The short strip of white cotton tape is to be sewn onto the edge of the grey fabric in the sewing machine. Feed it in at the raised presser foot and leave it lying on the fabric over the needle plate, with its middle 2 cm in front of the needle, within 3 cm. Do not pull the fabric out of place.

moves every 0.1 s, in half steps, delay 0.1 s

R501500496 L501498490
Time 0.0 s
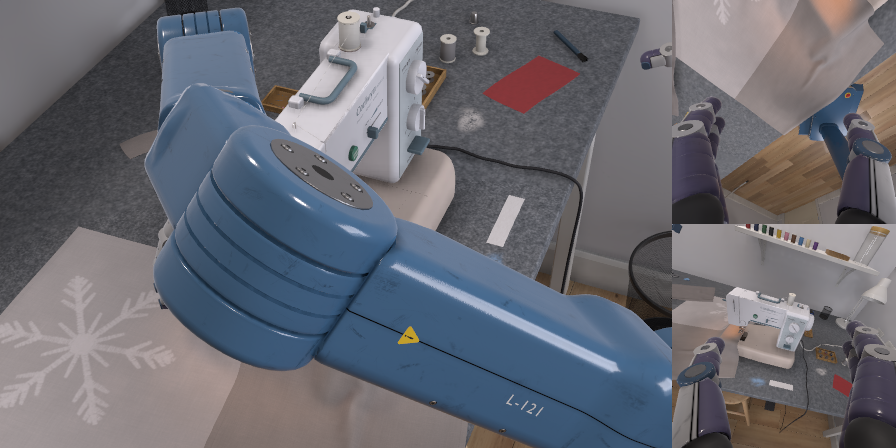C544 R582638472411529536528472592126t500425646i512574647m488574647e659559399 L469664408499600498595501532126t500575645i512426647m488426647e490584328

L500496484498498498500
hold
hold
hold
hold
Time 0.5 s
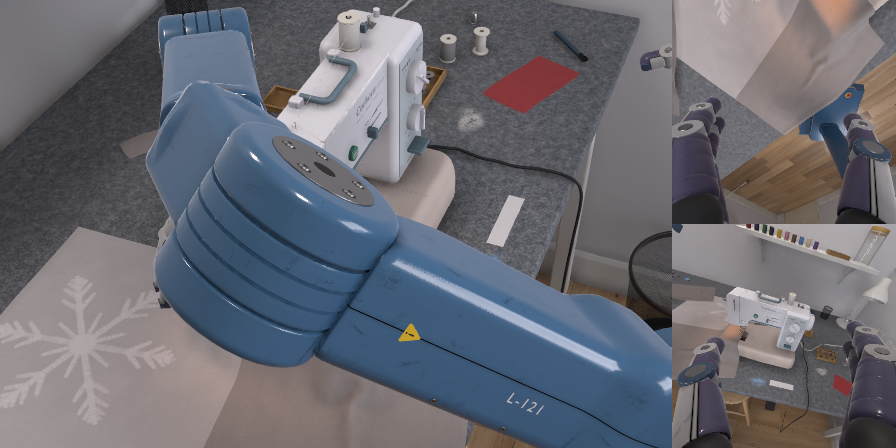C544 R582638473411529536528472592126t500425646i512574647m488574647e659559399 L469664407500600498594501533126t500575645i512426647m488426647e490584327

hold
hold
hold
L505500489500502498500t500499500i500501500m500501500
L522508495499518496500t500488500i500512500m500512500
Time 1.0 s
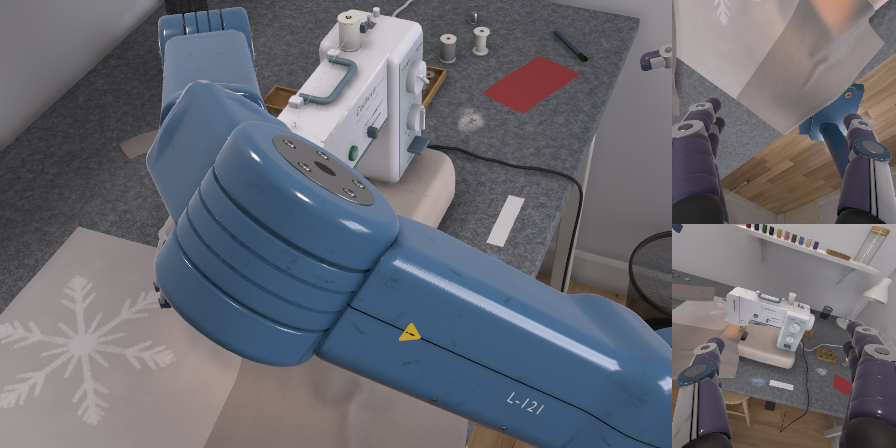C544 R582638473411529536528472592126t500425646i512574647m488574647e659559399 L469664407500600498595501532126t500575645i512426647m488426647e490584327

L541518503499536494500i500512500m500512500
L554522509499548492500t500490500i500511500m500511500
L558524512499552490500t500493500i500511500m500511500
L558524512501552490500t500494500i500511500m500511500
L558524512503552490500t500494500i500511500m500511500
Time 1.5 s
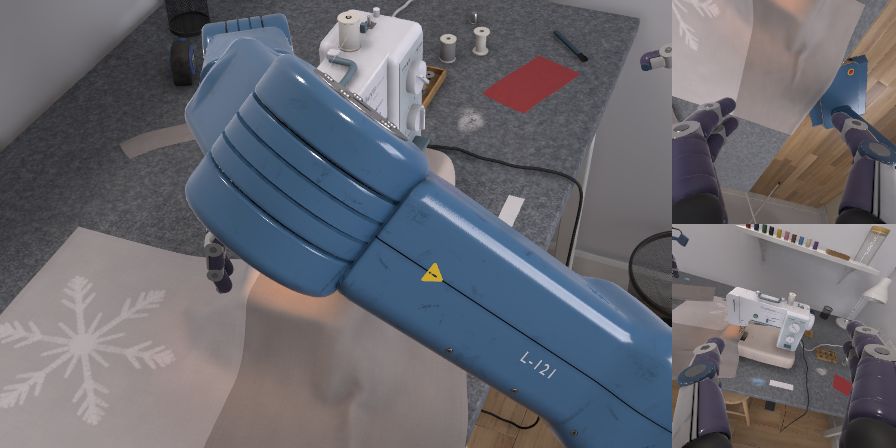C544 R582638473411529536528472592126t500425646i512574647m488574647e659559399 L482670412505600495600495492097t500559646i512445647m488445647e495578337

L560524514503556490500t500494499i500511499m500511499
L562524514503558490500t500493499i500511495m500511495
L561526518505558489500t500492499i500512490m500512490
L559526520505558489500t500491499i500513485m500513485
L558528525507560491500t500491496i500511489m500511489
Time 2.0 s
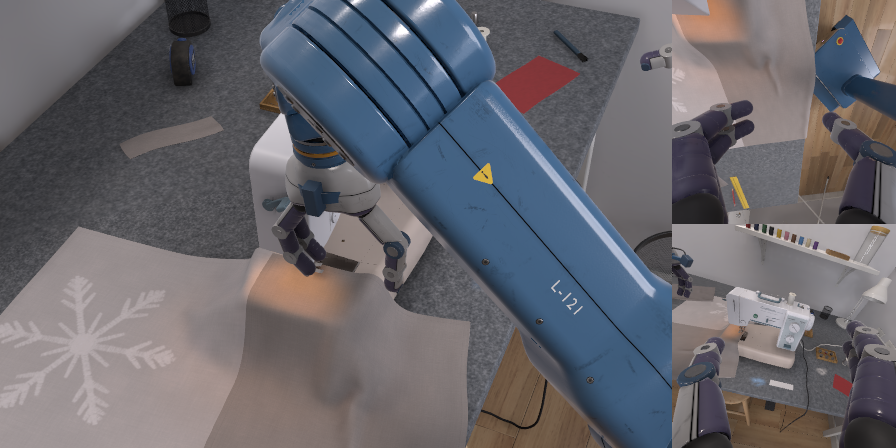C544 R582638473411529536528472592126t500425646i512574647m488574647e659559399 L498677418510599493582488444066t500548645i512465637m488465637e506571352

L556530527509560491500t500491492i500510493m500510493
L555532531509562491500t500490489i500503498m500503498
L553532535511562492500t500488488i500505499m500505499
L550534540513564494500t500490492
L546534542514562496500t500492496
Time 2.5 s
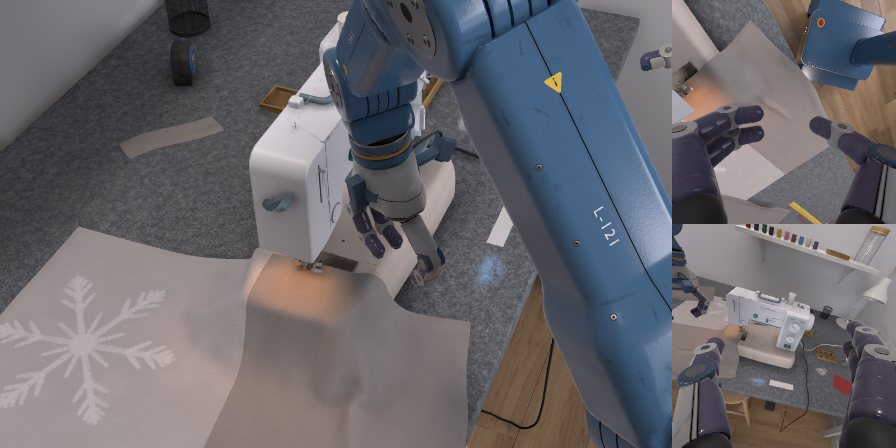C544 R582638473411529536528472592126t500425646i512574647m488574647e659559399 L512686427512599494539489409039t500531630i512474631m488474631e521570370

L543536547516562496500t500494499
L543538551516564498500t500503503i500503499m500503499
L542538555516564498500t500498500i500501500m500501500
L542538557518564498500
L542538559518564500500
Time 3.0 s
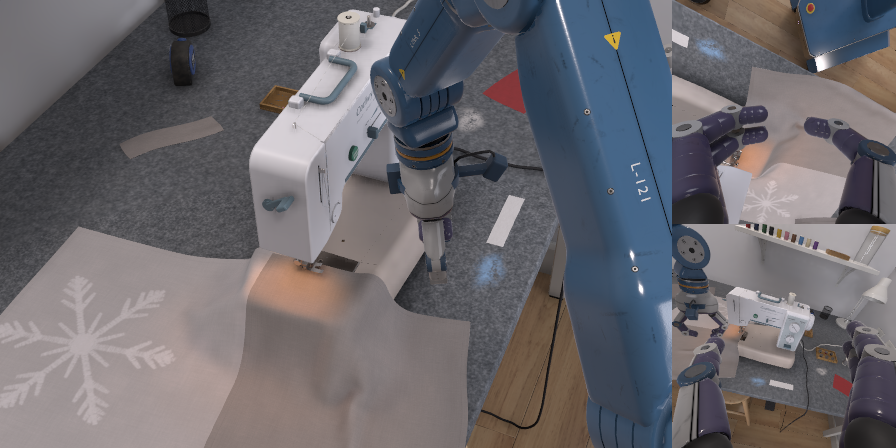C544 R582638473411529536528472592126t500425646i512574647m488574647e659559399 L522696441511599499484501401033t500526630i512477630m488477630e536576386

L544538559518564500500
L546540560520564499500
L548540560520564497500
L551540562520564497500
L551538562522562497500
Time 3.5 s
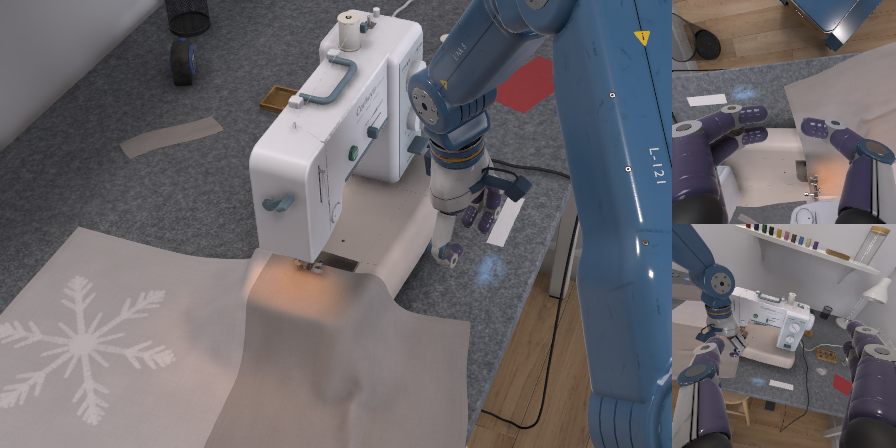C544 R582638473411529536528472592126t500425646i512574647m488574647e659559399 L533707457513599507434514426032t500525629i512477630m488477630e546587398

L550536558522560497500
L552536556522560497500
L552536556522560495500
L550534556524558495500
L547530552526556495500
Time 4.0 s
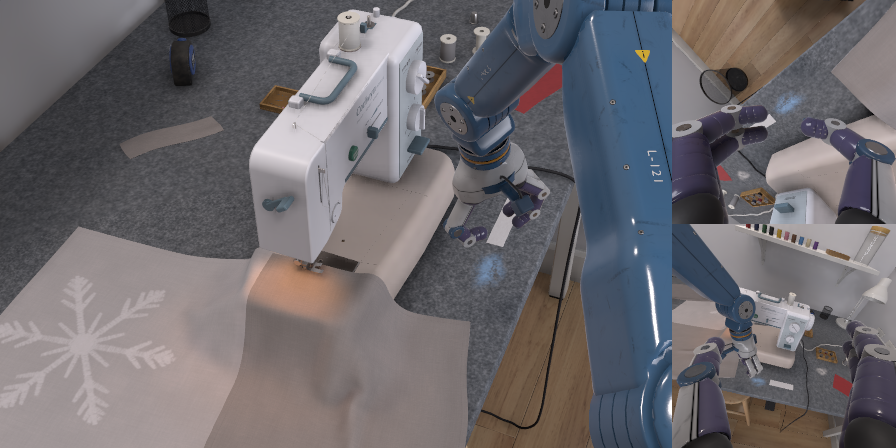C544 R582638473411529536528472592126t500425646i512574647m488574647e659559399 L545717473521597515407525473032t500525629i512477630m488477630e549600407

L543530549526554495500
L539530549526554495500
L530528546526550497500
L522528543528548496500
L514528541530548496500
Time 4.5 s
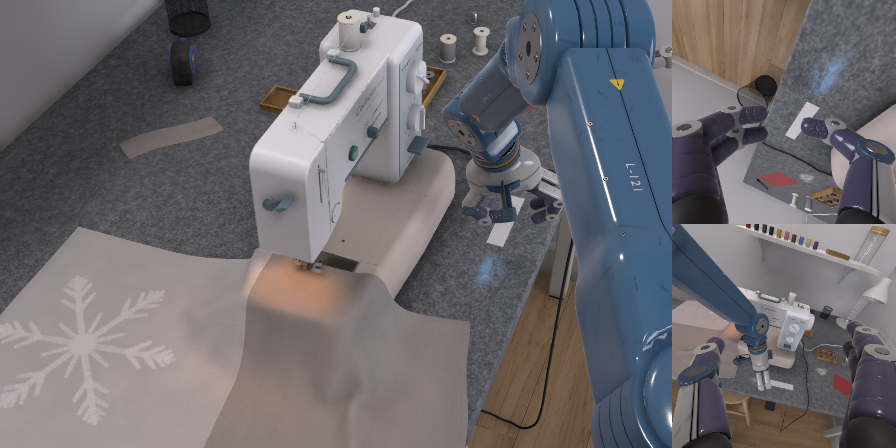C544 R582638473411529536528472592126t500425646i512574647m488574647e659559399 L554726487533592522407528523032t500525629i512477630m488477630e547614412

L501528536530544498500
L492526529528540498500
L492516515518526500500
hold
hold
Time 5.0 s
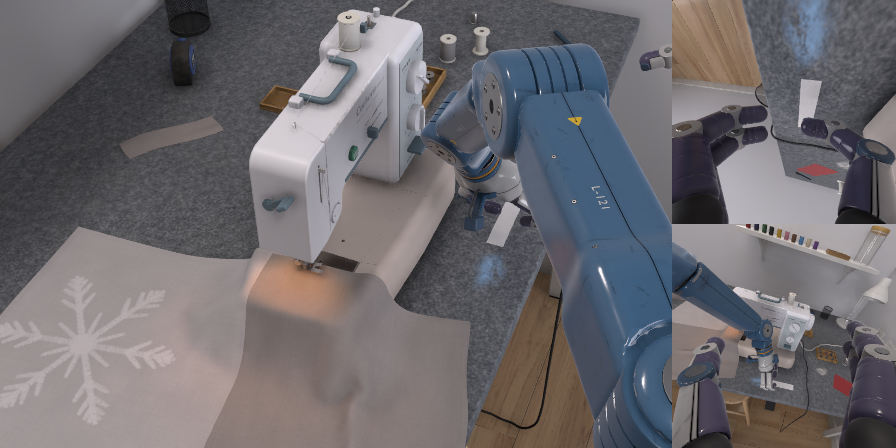C544 R582638473411529536528472592126t500425646i512574647m488574647e659559399 L553732494540587527417522552032t500525629i512477630m488477630e542626414

hold
hold
hold
hold
L507492491
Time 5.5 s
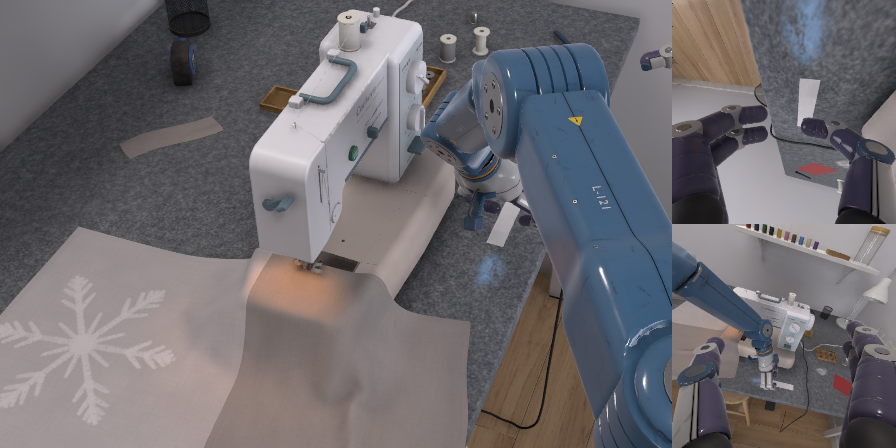C544 R582638473411529536528472592126t500425646i512574647m488574647e659559399 L553732494540587528417522551032t500525629i512477630m488477630e542626413

L507492491
hold
hold
hold
L509510495
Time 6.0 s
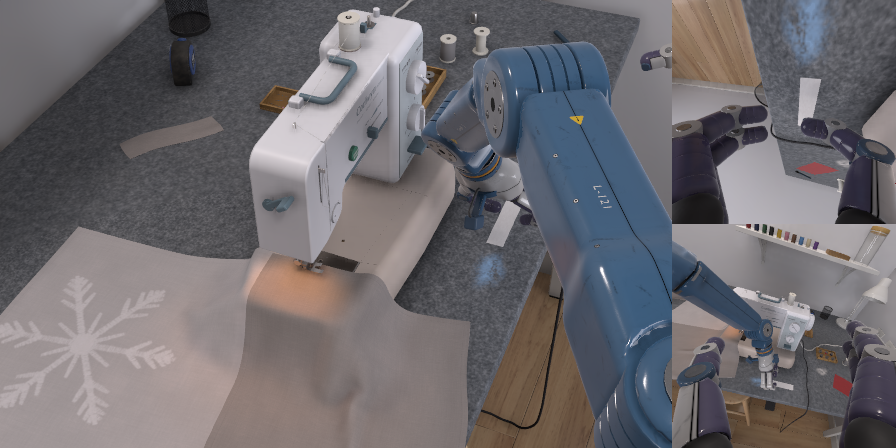C544 R582638473411529536528472592126t500425646i512574647m488574647e659559399 L553732494540587528417522551032t500525629i512477630m488477630e542626413

L516526498502500498500
L518534498
L516534496
L513534492
L511534488
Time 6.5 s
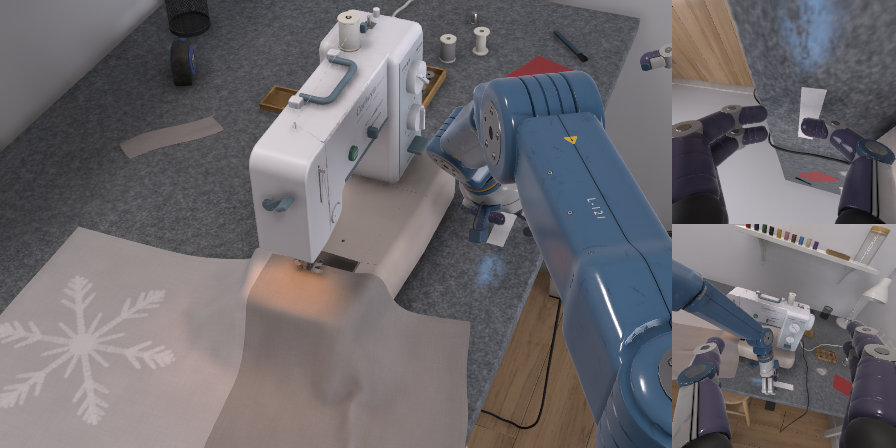C544 R582638473411529536528472592126t500425646i512574647m488574647e659559399 L555741496540587528417522551032t500525629i512477630m488477630e542636414

L508526487
L506514485
hold
L506500483
Lt500501501
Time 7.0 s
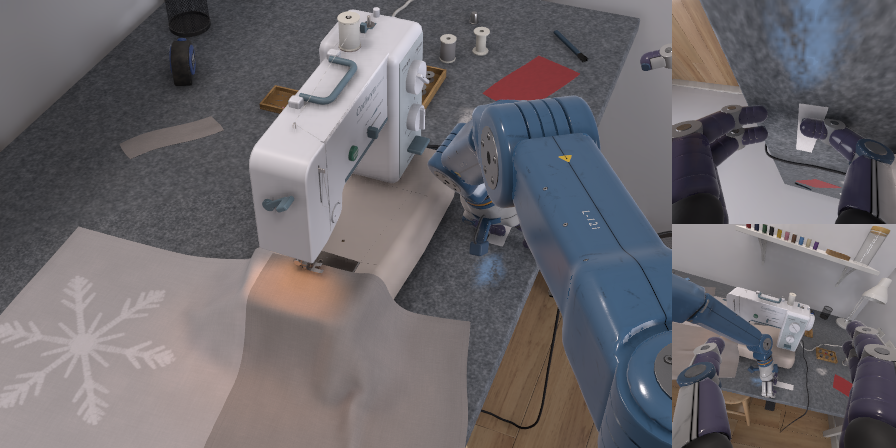C544 R582638472411529536528472592126t500425646i512574647m488574647e659559399 L556745496540587529417521551030t500524629i512477630m488477630e542641414

hold
hold
Lt500502501
hold
hold
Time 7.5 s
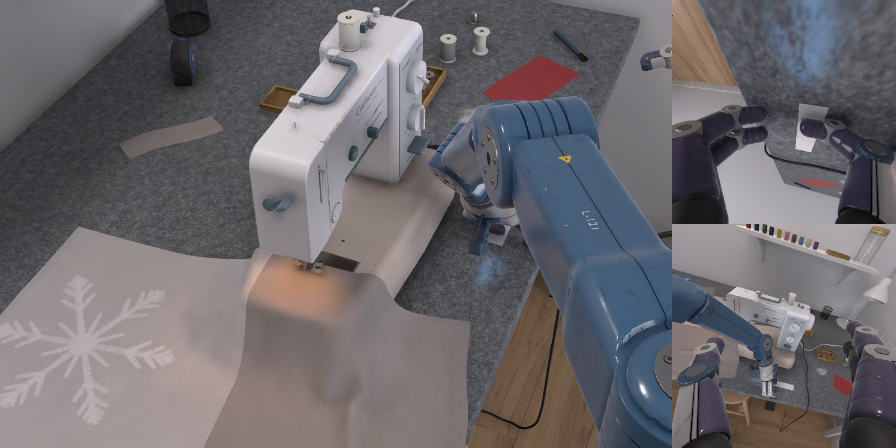C544 R582638472411529536528472592126t500425646i512574647m488574647e659559399 L556745496540587529417521551031t500524629i512477630m488477630e542641414

L507500479498502498500t500502501
L502500471494502501500
L497498460492500503500t500502502
L493498450489498506500
L493500444487500508500
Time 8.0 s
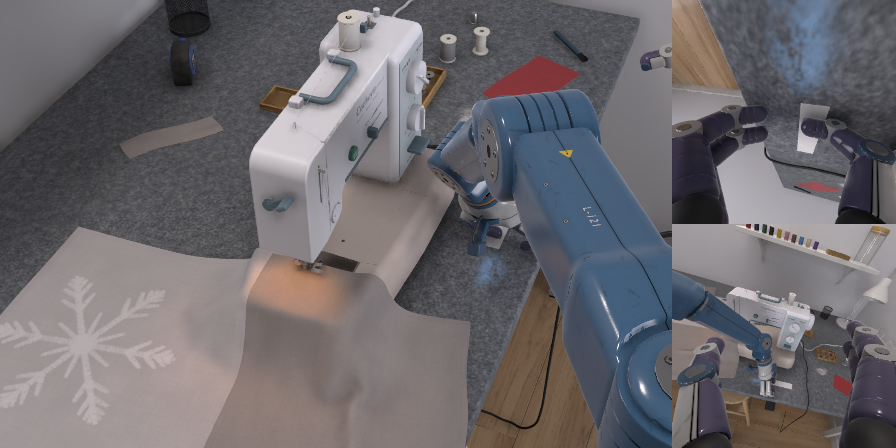C544 R582638473411529536528472592126t500425646i512574647m488574647e659559399 L554745493537589525416521550032t500526630i512477630m488477630e542637414

L490500441483500508500
L488498439483500508500
R502498498 L486496443483500508500
L489494447485500508500
L492492457487500508500
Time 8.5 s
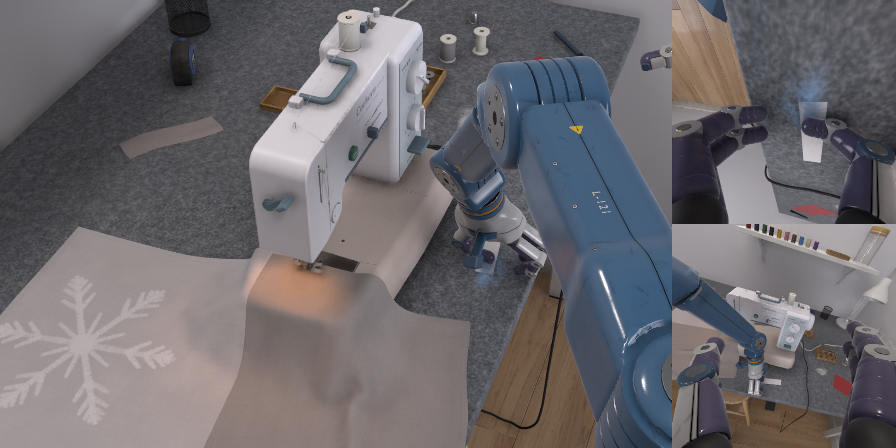C544 R582638473411529536528472592126t500425646i512574647m488574647e659559399 L549745480529595513414520547032t500526630i512477630m488477630e543628414

L493490465491500505500
L497492478494500503500t500499499
hold
hold
hold
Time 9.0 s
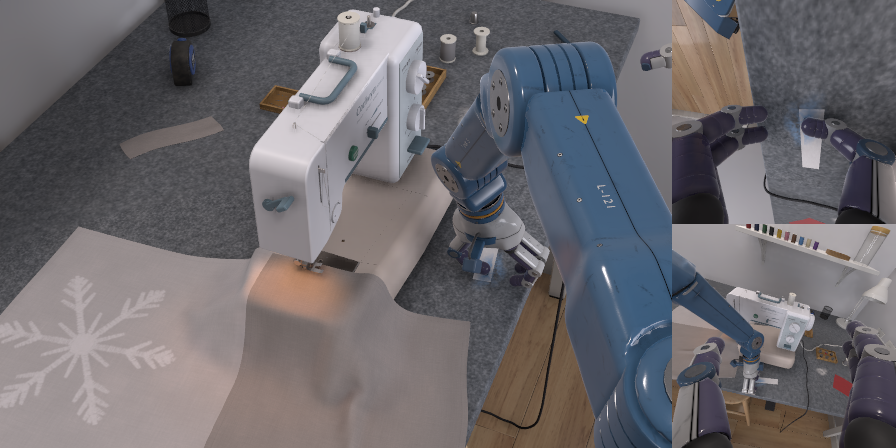C544 R582638472411529536528472592126t500425646i512574647m488574647e659559399 L548744476526596509413519545032t500525630i512477630m488477630e543626414

L502490502499496504500
L500484512497492510500
L497484521496490515500
L497490523494488517500
L495496521494486517500
